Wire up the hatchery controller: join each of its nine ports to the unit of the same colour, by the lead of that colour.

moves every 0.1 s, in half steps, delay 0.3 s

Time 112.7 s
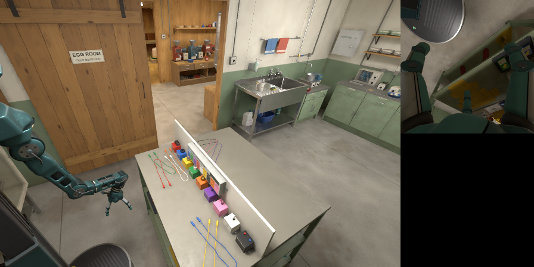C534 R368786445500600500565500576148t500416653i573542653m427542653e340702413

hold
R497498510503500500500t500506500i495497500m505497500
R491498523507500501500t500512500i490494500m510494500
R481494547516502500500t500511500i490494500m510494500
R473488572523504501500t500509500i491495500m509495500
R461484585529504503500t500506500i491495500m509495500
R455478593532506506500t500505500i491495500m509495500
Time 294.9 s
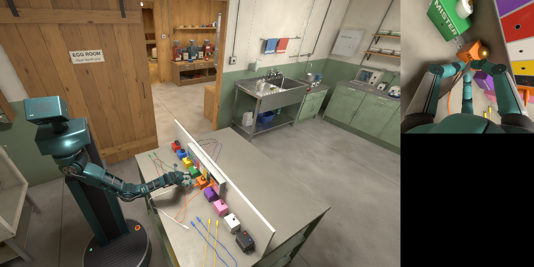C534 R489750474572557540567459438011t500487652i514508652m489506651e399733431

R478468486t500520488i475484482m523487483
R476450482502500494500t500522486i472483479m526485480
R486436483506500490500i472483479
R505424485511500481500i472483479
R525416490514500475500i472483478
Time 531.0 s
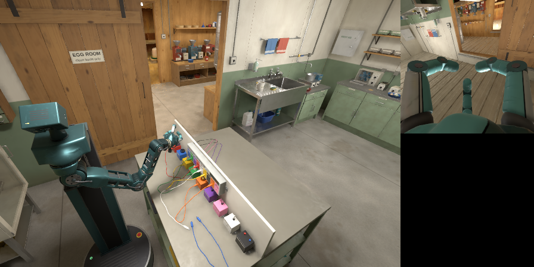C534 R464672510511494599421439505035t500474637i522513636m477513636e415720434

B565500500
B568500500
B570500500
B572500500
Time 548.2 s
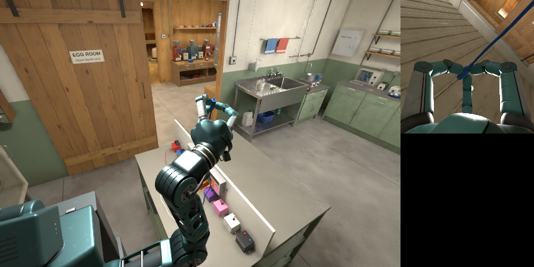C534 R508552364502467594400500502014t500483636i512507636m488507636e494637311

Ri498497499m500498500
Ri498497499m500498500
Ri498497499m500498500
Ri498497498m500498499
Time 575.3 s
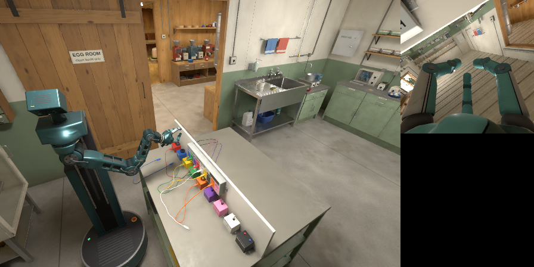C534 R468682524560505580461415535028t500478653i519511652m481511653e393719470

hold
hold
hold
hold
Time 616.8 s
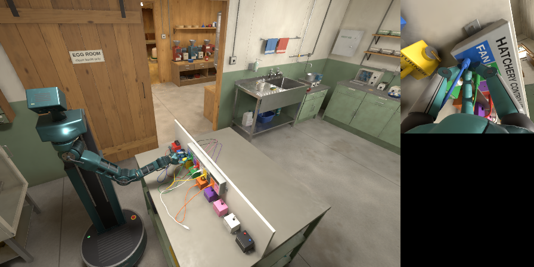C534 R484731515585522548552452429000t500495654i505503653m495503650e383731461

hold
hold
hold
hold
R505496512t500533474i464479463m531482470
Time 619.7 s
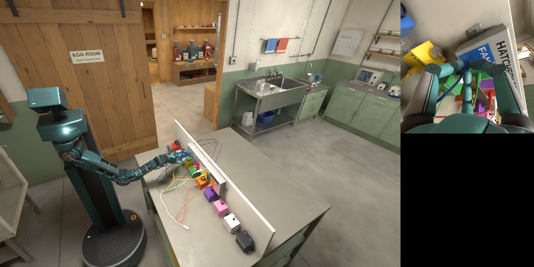C534 R480731515585525547553452430016t500483652i513508652m485509652e381733461

Rm504498500
R500500500t500499500m504498500
Rm504498500
Rm504497500
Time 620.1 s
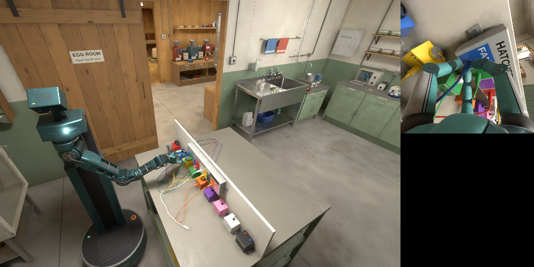C534 R480731515585525547553451430019t500479652i516509652m488507652e381733461

Rt500502499i497498498m503498498
Rt500508497i489494494m510494493
Rt500513494i482490490m516491488
Ri486492492m514492490
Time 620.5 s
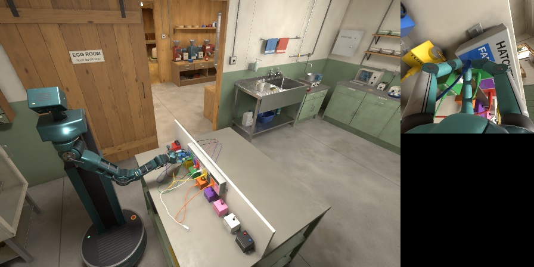C534 R480731515585525547553451430017t500479652i516509652m492505653e381733461

Rt500507497i491495496m510494494
Rt500507497i490495495m510494493
Ri491495495m509494494
hold
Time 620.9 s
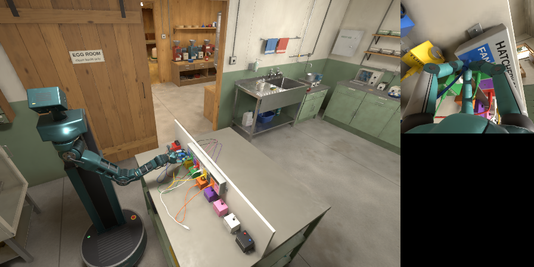C534 R480730515585525547553451430007t500483650i511506650m495503650e381733461

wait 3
R502500501
R502500504t500508497i490494495m510494494
hold
Rt500510496i489493494m512493492
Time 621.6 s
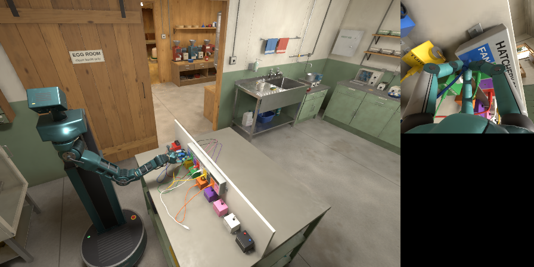C534 R479731515585525547553451430007t500483650i511506650m495503650e381733461

Rt500512494i487492491m513492490
Ri486492491m514491490
R504500501t500520488i476486482m523486480
R506500500t500527482i468482472m531482470
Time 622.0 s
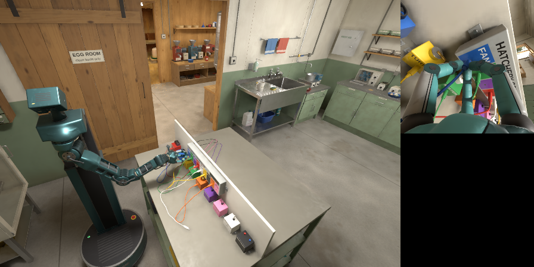C534 R479730515585525547553451430007t500483651i511506650m495503650e381733462

R508502499t500527482i468481471m531481469
R510504501i468481470
R512504505m530482470
R518504507m530482470
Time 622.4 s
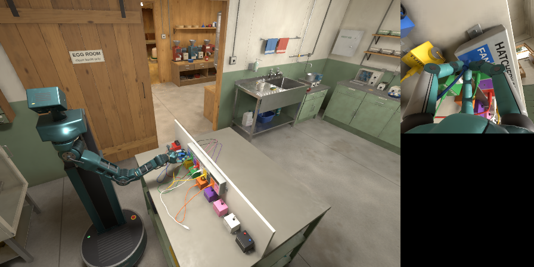C534 R480730515585525547553451430005t500484650i510506650m496502649e381732462

R521506510
R524508512
R525508514
R528508513m530483470
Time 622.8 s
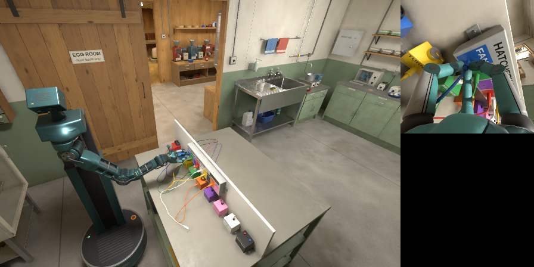C534 R481730515585525547553451430004t500485649i510506649m497502648e382731462

R521504518t500520487i469482472m524486475
R508498512t500519488i470483474m522487478
Rt500491505i507504504m488507508
Rt500494505
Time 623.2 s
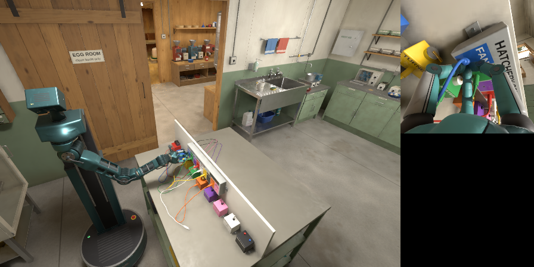C534 R484731516585526547553452430000t500490647i509505648m503498644e384730462

Rt500496504
Rt500499500i501500501m498501501
Rt500514493i485491492m517490488
Rt500525484i472484478m530483473
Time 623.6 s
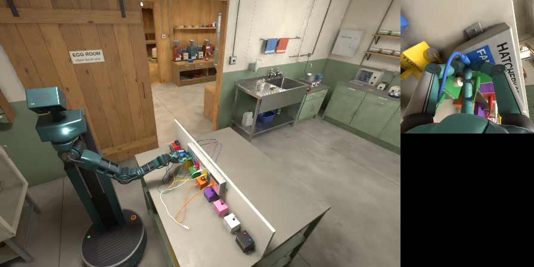C534 R484731516585526547553452430003t500484651i510506649m498501648e384730463

Rt500529481i469482472m533481467
Rt500526482m530483469
Ri468482472
Rt500523484
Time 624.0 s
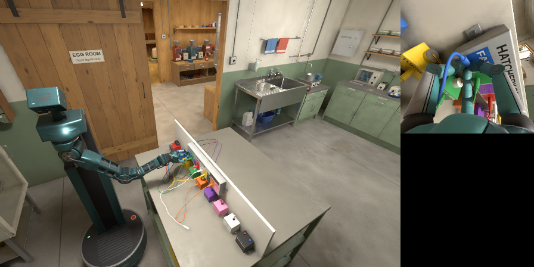C534 R484731517585525547553452430000t500488649i509505648m500500648e384730463

hold
hold
Rt500496504i503502505m497502505
hold
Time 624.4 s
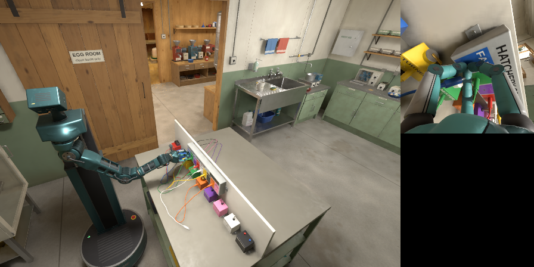C534 R484730517585525547553451430000t500490648i508505648m500500647e384730463

Rt500498503i502501504
Rt500503501i500500503
Rt500505500i499500502
Rt500506500m499501501
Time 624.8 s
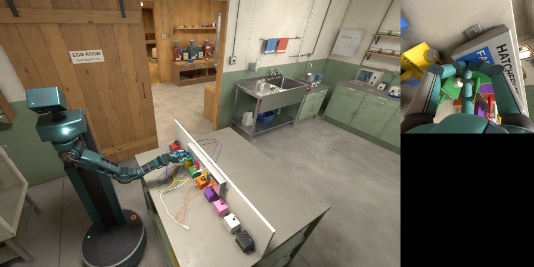C534 R483731517585525547553452430001t500486652i509505650m497502651e384730463

R510500506t500496499i506504501m490506500
R507496504t500490499i512507501m485509500
R498490499t500482498i516509501m482511500
R484482491t500482499i517510503m483510501
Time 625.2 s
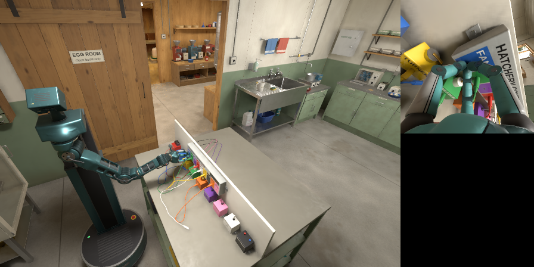C534 R483730516585525547553452430000t500489654i508504651m495503652e384730463

R469474481t500492500i515509503m487508500
R457468474t500500501i507504502m491505500
R452468473500502503500t500503501i500500501m495503500
R453474478499504507500m498501500
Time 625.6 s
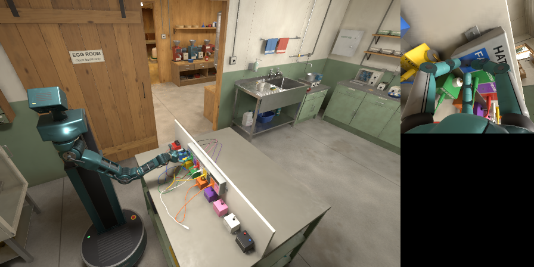C534 R481728516585525547553451431037t500471651i522513652m477513652e382732462

R461486488498506514500t500501500i497498499m503498500
R470500498498510524500m505497500
R478510505495514530500i499499500m505497501
R479516506496514533500
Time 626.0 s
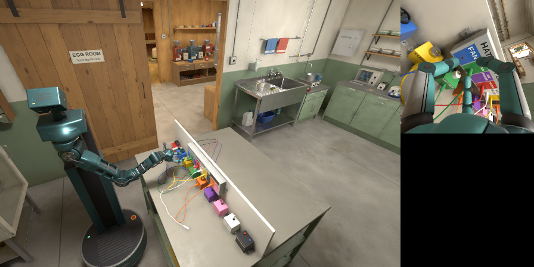C534 R471722510585529545553453429042t500473652i524514653m471517652e379734460

R481518507496514533500m502499500
R482518506496516533500
R482518506496516536500
R481520507496516536500
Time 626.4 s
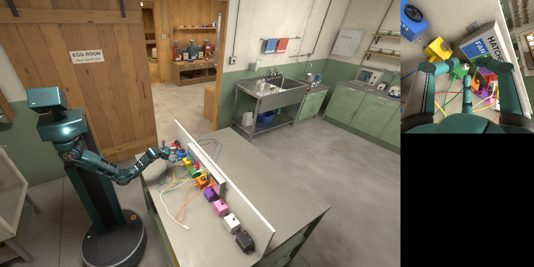C534 R466725511580548536556463426037t500473652i523513653m476514653e381732464

R482518509494516535500
R482518509494516535500
R482518506496516533500
R482520506497514534500
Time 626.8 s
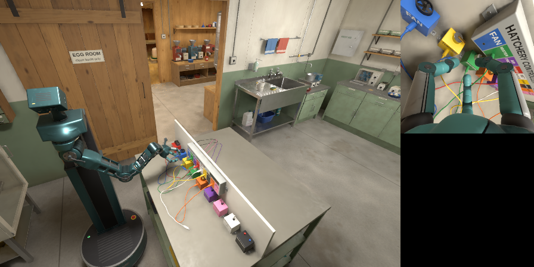C534 R462730512569568525554474420036t500473652i523513653m477513652e385728468

R482520506496514536500
R482520506494516535500
R484520507496516533500
R484520507497516534500
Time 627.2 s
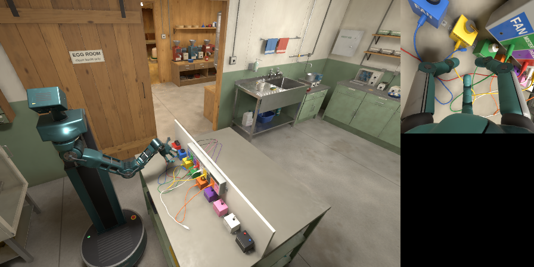C534 R458734513552584515550485415036t500473652i523513653m477513652e388723471

R482518506497516534500
R482518506496514533500
R482520506496514533500
R485520505496514533500
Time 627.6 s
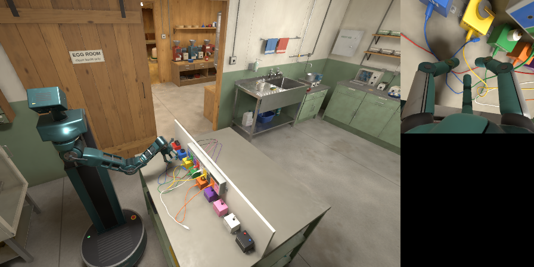C534 R453739514530595507542493410036t500473652i523513653m477513652e392718474

R488516505495512527500
R492512503497510519500
R493506502499506510500
hold
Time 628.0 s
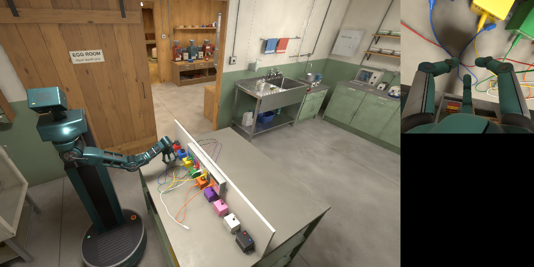C534 R449743515507600501534499406036t500473652i523513653m477513652e396712476

hold
hold
hold
hold
